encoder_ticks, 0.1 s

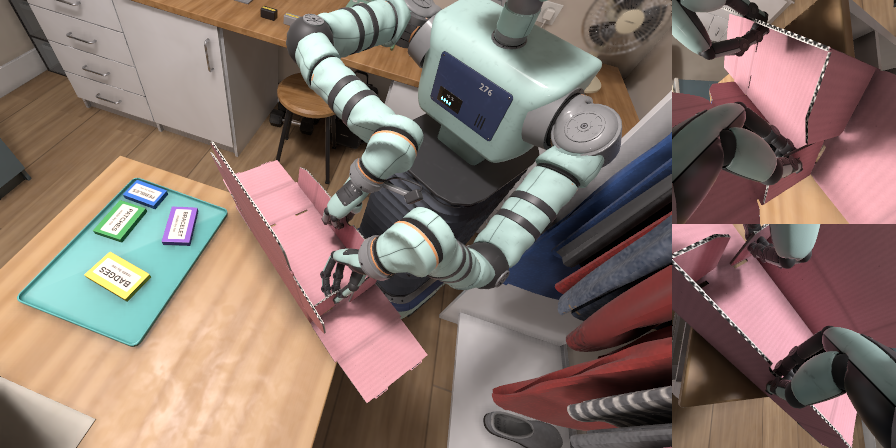R joints 104 24 -77 90 108 -118 132, 498 45 896, -24 -10 -97, 96 -15 -22, 0, tips 14 34 104, 18 43 105, 3 45 104. L joints 57 17 1 93 88 -133 -28, 608 157 896, 48 20 -86, 5 97 26, 0, tips 13 -32 104, 17 -42 105, 3 -42 105. Torso joints 171. Base. Camera 821 302 1439, -46 -38 -80, -77 62 14
3226,2324,1173,3077,3281,708,3551,0,14,34,104,18,43,105,3,45,104,2702,2243,2055,3108,3053,539,1733,0,13,-32,104,17,-42,105,3,-42,105,171,0,0,2048

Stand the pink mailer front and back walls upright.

3216,2336,1179,3068,3271,714,3525,0,22,64,86,16,24,94,4,40,102,2717,2230,2051,3070,3014,568,1699,0,15,-63,87,14,-16,89,4,-41,105,171,0,0,2048
